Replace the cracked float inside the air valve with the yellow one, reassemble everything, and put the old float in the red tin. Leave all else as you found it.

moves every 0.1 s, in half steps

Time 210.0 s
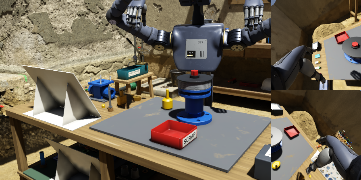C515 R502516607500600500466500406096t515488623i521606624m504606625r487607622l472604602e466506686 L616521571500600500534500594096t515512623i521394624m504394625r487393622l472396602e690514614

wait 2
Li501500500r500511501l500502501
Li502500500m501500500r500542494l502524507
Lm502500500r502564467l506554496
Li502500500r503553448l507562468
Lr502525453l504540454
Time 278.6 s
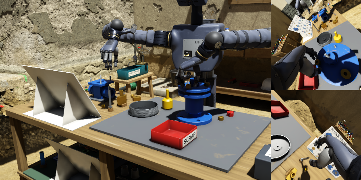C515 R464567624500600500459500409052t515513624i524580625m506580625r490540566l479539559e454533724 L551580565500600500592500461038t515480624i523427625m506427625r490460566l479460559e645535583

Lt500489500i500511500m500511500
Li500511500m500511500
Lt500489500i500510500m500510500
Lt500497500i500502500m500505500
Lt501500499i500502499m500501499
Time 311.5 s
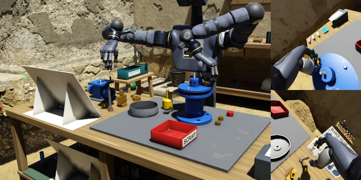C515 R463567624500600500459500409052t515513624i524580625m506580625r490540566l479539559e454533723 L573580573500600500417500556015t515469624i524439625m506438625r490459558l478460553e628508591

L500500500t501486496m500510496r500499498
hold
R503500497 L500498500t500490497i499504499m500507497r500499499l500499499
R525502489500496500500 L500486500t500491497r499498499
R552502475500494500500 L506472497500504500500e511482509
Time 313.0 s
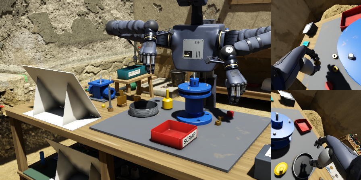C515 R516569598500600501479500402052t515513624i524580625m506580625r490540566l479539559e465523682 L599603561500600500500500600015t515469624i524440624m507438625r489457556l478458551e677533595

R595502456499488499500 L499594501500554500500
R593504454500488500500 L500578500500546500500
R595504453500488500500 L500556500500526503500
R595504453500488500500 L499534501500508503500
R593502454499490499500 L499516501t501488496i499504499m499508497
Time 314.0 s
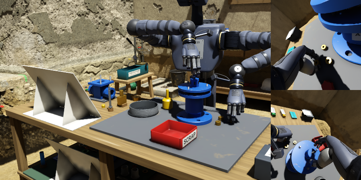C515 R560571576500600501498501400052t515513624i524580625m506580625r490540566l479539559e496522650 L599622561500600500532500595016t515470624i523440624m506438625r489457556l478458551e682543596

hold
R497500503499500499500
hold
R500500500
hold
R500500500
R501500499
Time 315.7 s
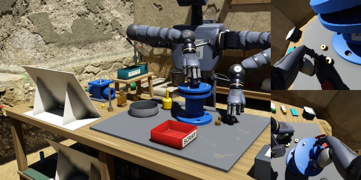C515 R560582576500600500498500400052t515513624i524580625m506580625r490540566l479539559e495527649 L599622562500600500532500595023t515473624i523436625m507434626r489457556l478458551e682543597

Lt500505500i500493500r501504503l501503503
Rt500505500i500496500m500496500 Li500494500m500496499r500501505l500501504
Rt500512500i500488500m500488500 Lr500501504l501501503
R500500500t500512500m500488500 Lr500500507l501501506
Rt500511500i500489500m500488500
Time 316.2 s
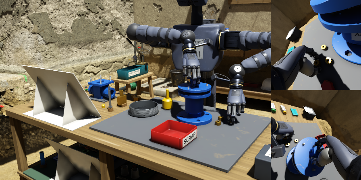C515 R560582576500600500498500400035t515522624i524571625m506571626r490540566l479539559e495527649 L599622562500600500532500595034t514478624i523429625m506429625r490460563l479461557e682543597

Rt500500501i500501500m500499499
Rt501514497i499494499m500493497r500500499l500500499
Rt503529490i498487496m500486493r500500497l500500497
Rt505540483i497480494m499479491
Rt505538484r500500497
Rt505539483i497478493m499477491r500500497l501501498
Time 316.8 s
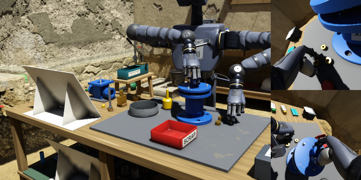C515 R560582576500600500498500400031t514525624i524571625m505571625r490540563l479540557e495527649 L599622562500600500532500595034t514478624i523429625m506429625r490460566l479461559e682543597

Rl501501498
Rr500500497l501501498
Rr500500497l500500498
hold
Rt506539483r500501497l500500498
hold
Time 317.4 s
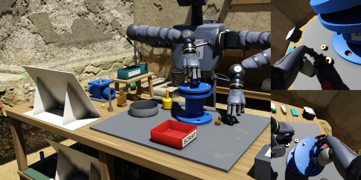C515 R560582576500600500498500400031t514525624i524570625m505570625r490540558l479541553e495527649 L599622562500600500532500595034t514478624i523429625m506429625r490460566l479461559e682543597

hold
R500488500r499501499l500501499
R500478500
R500464500
R501452501r500502499 L501494501
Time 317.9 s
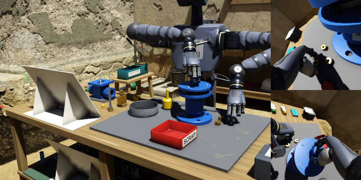C515 R560579576500600501498501400031t515524624i524569625m505570626r490542556l478542551e495526649 L599622561500600500532500595034t514478624i523429625m506429625r490460566l479461559e682543597

R500444503 L501478504
R497432503 L501456504t501501500i500499500m500499500
R476432497500502500500 L497428503500506500500
R455440492500504500500 L491408505500512500500
R430464488 L481396509500514500500
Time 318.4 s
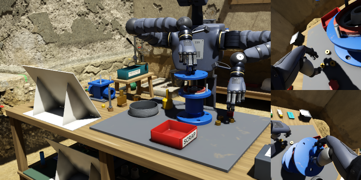C515 R554565574500600501497501400030t517524624i524570625m505569626r490543556l478542551e494521652 L598605562499600500537500593036t515478624i523428625m507428625r490460566l479461559e685540600

R416486484499504501500 L469394514499516499500
R408502481499506501500 L452400519499518499500
R410508481499506499500 L436410525501520499500e460454479
R413512481499504499500 L425426530501520499500e443448473
R416518484500504500500t502540482m500479491 L414440536500518500500e434450471
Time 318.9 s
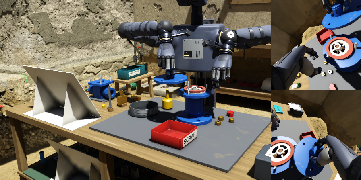C515 R529569568500600500492500400030t517524624i524570625m505569626r490543556l478542551e483525658 L582581568501600500553500585036t515479624i523428625m507428625r490460566l479461559e678529596

R420526486499506501500 L406458539499518501500e421458469
R426534486499506501500 L403472539500516500500e417464470
R431544486500506500500 L417484534501514501500e426474477
R438554488500506500500 L440494526501512501500e447484486
R448560490499506501500 L471498515499508501500
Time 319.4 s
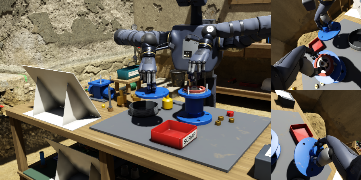C515 R509584564500600501487501401030t516524624i524570625m504570626r490543556l478542551e477534661 L560576576501600501564499577036t515479624i523428625m507428625r490460566l479461559e658520590

R458564492499506501500
R468570494499506501500
R475574496499506501500t502539483
R482578498500504500500
R487578501500504500500
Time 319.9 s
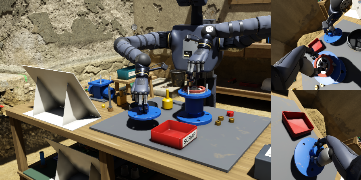C515 R501607562500600501482501402030t515524624i524569625m504570626r490543556l478542551e476546661 L560576576500600500564500577036t515479624i523428625m507428625r490460566l479461559e657520589

R496568501497504500500
R499552501497504500500
R501532501e504512496
R503518503
R503502503
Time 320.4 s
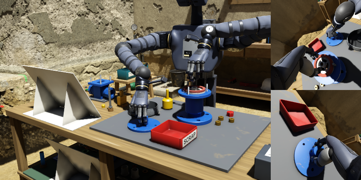C515 R500619562500600499480499402030t514525624i524569625m504570626r490543556l478542551e477552660 L560576576500600500564500577036t515479624i523428625m507428625r490460566l479461559e657520589

hold
hold
L500520500
L501540501
L501546501
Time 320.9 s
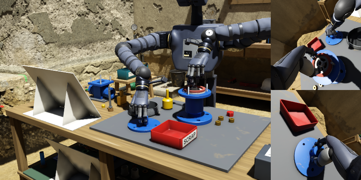C515 R501619562500600499480499402030t514524624i524569625m504570626r490543556l478542551e477552660 L560582576500600500564500577036t515479624i523428625m507428625r490460566l479461559e657522588

L500542503
L500526503
hold
hold
Lt500496500i500502500m500504500
Lt500488500i500510500m500511500
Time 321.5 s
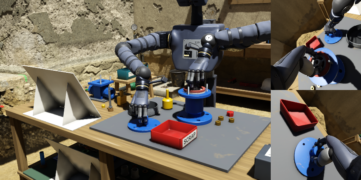C515 R501619562500600499480499402030t514524624i524569625m504570626r490543556l478542551e477552660 L560586576500600500564500577033t515477624i523429625m507430625r490460566l479461559e656525587

Lm500511500
Lt500491500i500510500m500505500
Lt500501500i500499501m500501500
Lt500493497i499502499m499504498
Lt501484495i499505498m499508497r500500497l500499498
Lt502478492i499509496m499511495l501500497
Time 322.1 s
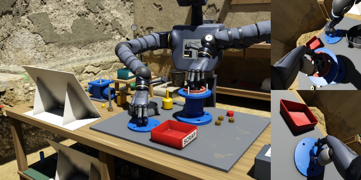C515 R501619562500600499480499402030t514524624i524569625m504570626r490543556l478542551e477552660 L560586576500600500564500577019t515470624i523436625m506436625r490460565l479461559e656525587

Rm501478490 Lt502480493i499509497r500500497
Li499510497r500500497l501499497
Lm500511496r500500497l501499497
hold
Lr500500497l500500498
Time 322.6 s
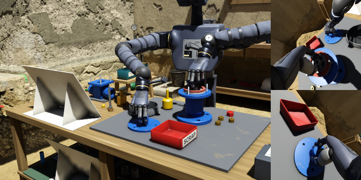C515 R500619562500600499480500402030t514524624i524569625m505570626r490543556l478542551e477552660 L560586576500600500564500577018t516469624i524436625m506436625r490460560l479460554e656525587

L500496500
L500480500
L500460500r500499498l500499498
L501448501e507472510
L502442496
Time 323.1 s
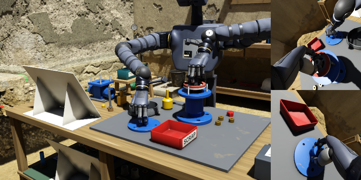C515 R500619562500600500480500402030t514524624i524569625m505570626r490543556l478542551e477552660 L560579576500600500564500577017t516469624i524436625m506436625r490459557l479459552e657521589

L510444469500506500500r499499499l500499499
L522452440501510501500
L532474415501514501500
L535498401500516500500r500498499
L535522399500518500500
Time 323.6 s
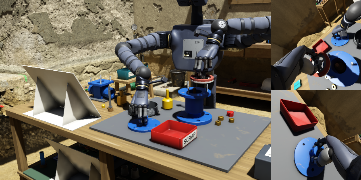C515 R501619562500600500480500402030t514524624i524569625m505570626r490543556l478542551e477552660 L566570559500600500572500570017t516469624i524436625m506436625r490458556l478458551e664523590

R500500500 L532538404500518500500e509530495
L527558417499518499500e502530493
L524576430497520500500e499540490
L518592449499520501500e498550489
L513602467499518501500e496550490
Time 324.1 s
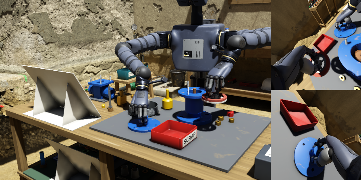C515 R501619562500600499480500402030t514524624i524569625m505570626r490543556l478542551e477552660 L573588538500600501583500556017t516469624i524437625m506436625r490457556l478458551e664534588

L507606483499518501500e491548490
L500606494499516499500e491546492
L500596500499514499500e488544492
L500580500499512501500e490536495
L501556501e492524494
